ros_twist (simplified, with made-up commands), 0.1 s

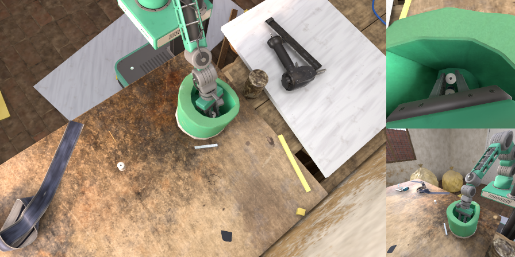R 148 558 65, -6 34 -94, 99 17 0, 27. Camera 605 836 1323, -26 -21 -94, -79 61 8

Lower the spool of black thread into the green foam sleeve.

twist: {linear: {x: 0.000, y: 0.003, z: 0.004}, angular: {x: 0.00, y: 0.00, z: 0.00}}
gripper: {position: 0.048}
